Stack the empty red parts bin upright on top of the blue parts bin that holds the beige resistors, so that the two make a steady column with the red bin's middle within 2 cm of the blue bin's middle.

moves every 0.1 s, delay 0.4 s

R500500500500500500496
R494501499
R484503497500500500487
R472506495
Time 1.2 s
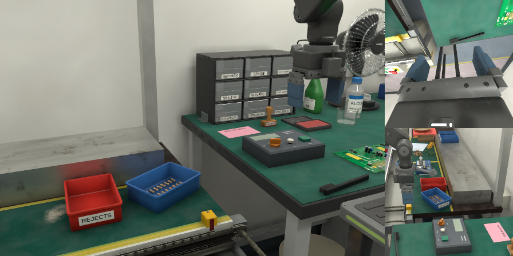C518 R569550428500600500593500537094

R462509494500500500477
R454510493
R449511491500500500484
R447511491
R447512491500500501489
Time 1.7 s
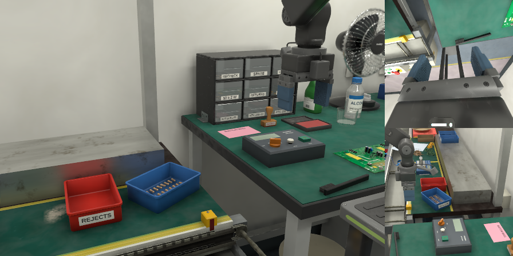C518 R561552427500600500593500537082

R447512491
R446512491500500501489
R446511491
R446511491500500500490
R446511492
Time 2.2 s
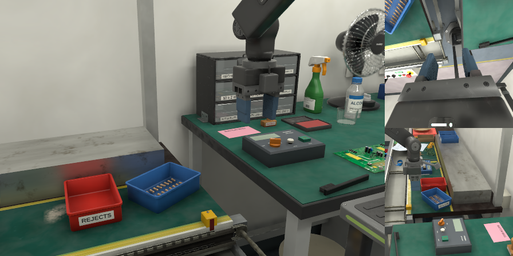C518 R534558422500600500593500537051

R446512492
R447512491
R447513491
R447515492
R448517492
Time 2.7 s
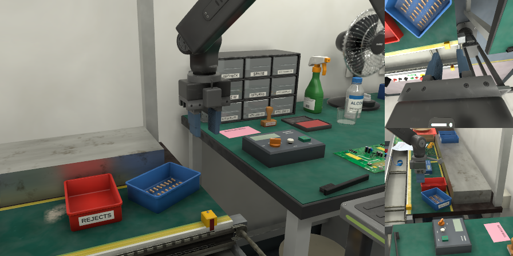C518 R505564418501600500593499536032

R450521492
R452526493500500501500
R460531494
R469535495
R480533497
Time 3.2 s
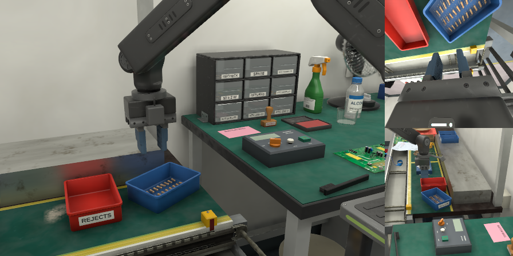C518 R478572414501600500593499537032

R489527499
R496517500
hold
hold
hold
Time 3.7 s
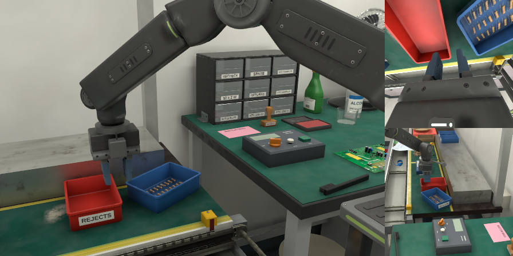C518 R461588411501600500593499537032

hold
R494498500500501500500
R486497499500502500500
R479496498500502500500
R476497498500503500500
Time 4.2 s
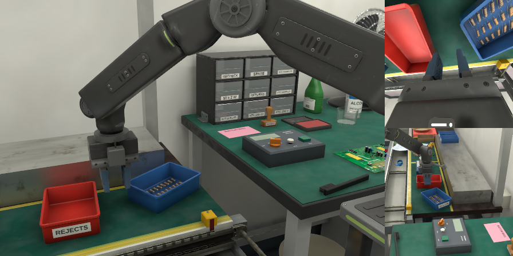C518 R460591411500600500593500537032

R479500498
R485504499500502500500
R493504500
R498502500
hold
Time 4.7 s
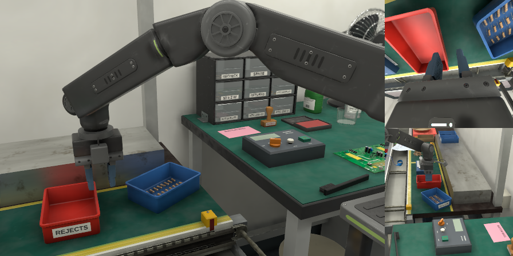C518 R451590411500600500594500533032

hold
R501509500500500501500
R501519500
R501526500
R500526501500500500485
R500522500
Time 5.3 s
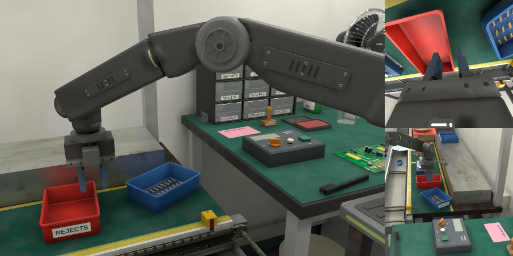C518 R449591411500600500595500532032

R500515500
R500507500
R500503500
hold
R500500500500500500483
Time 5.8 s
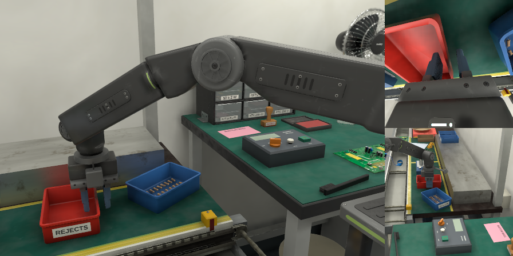C518 R449603411500600500595500532032

hold
hold
hold
hold
hold
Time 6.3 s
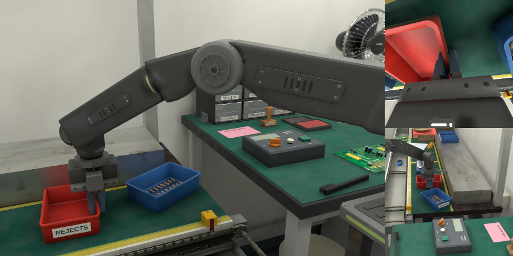C518 R449604411500600500595500532004

R500491500
R500481500
R500470500500502500500
R501464500500505500500
R504462502500511500500
R510464504500516500500
R520472506500519500500
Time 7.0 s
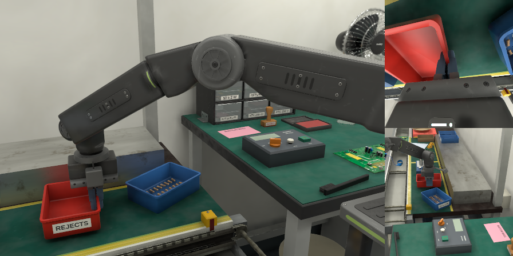C518 R449601411500600500595500532002

R528480508500519500500
R533490510499519500500
R536496512499519500500
R537500512500518500500
R537500512501518500500
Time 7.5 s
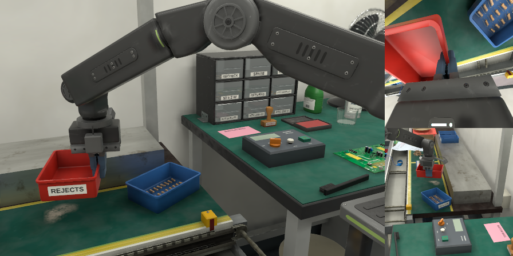C518 R453583412499600500599501510002

R537500511500519499500
R537500511500519499500
R536503511500519500500
R535507511500518500500
R530513509500517500500
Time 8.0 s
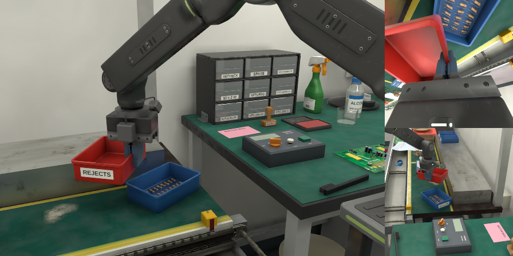C518 R472580418499600501597501476002

R523518507500515500500
R513519504500511500500
R506516502500507500500
R502510501
R501504500500501500500
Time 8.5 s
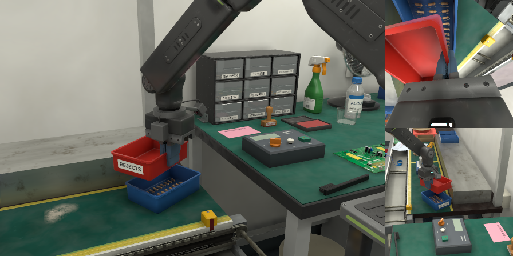C518 R491583423499600500584501445002

hold
R499499500
hold
R500501500
R501504499500500499500
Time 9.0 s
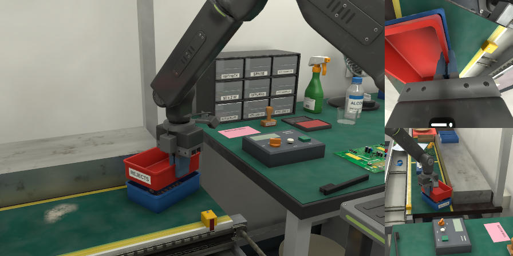C518 R495590424500600500577500436002

R501505499
R501505499
R501504499499500500500
R500504500
hold
hold
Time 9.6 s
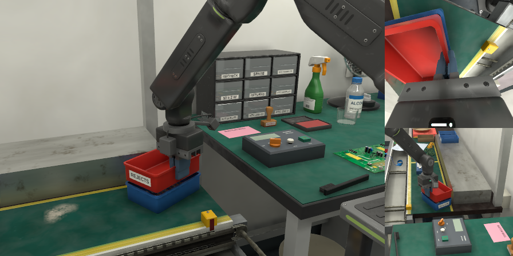C518 R495591424501600500576500435002

hold
R501500499500500500515
hold
R500500500
hold
hold
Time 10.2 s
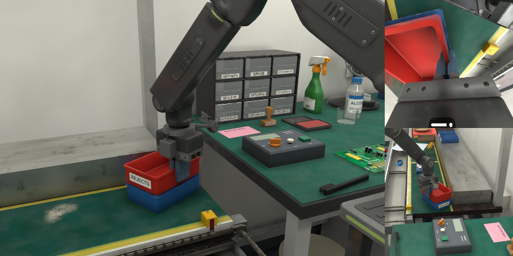C518 R495593424501600499576499435002

hold
hold
hold
R500495500500500500521
R500487500
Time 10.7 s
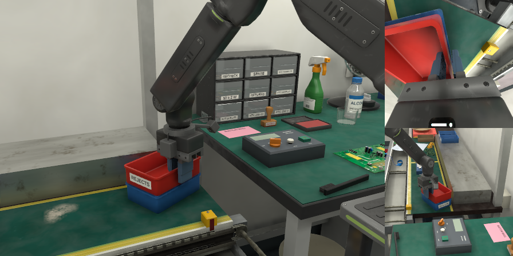C518 R495593424501600499576499436017

R500476500500500500540
R500466500500500500540
R503459497500501500540
R510456491500501500540
R516460486500500500532
R519470484
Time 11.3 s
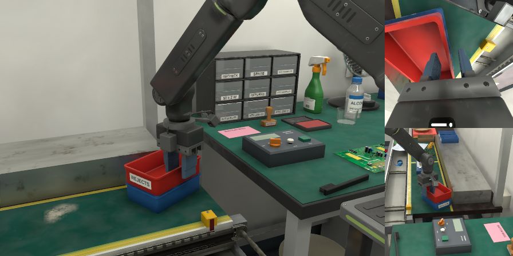C518 R495588424501600499576499436044

R515482488
R507492494
hold
hold
hold
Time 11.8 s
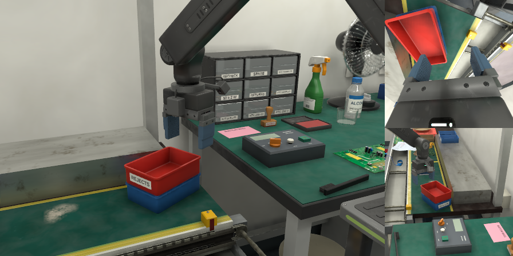C518 R501567419500600500576500435089

hold
hold
hold
hold
hold
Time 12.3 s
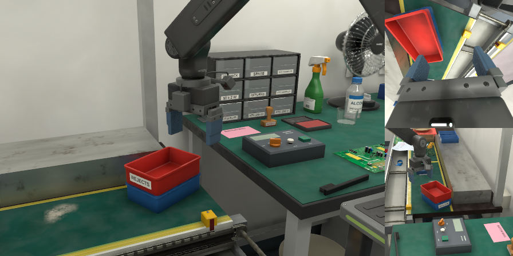C518 R502565417500600500576499435094

hold
hold
hold
hold
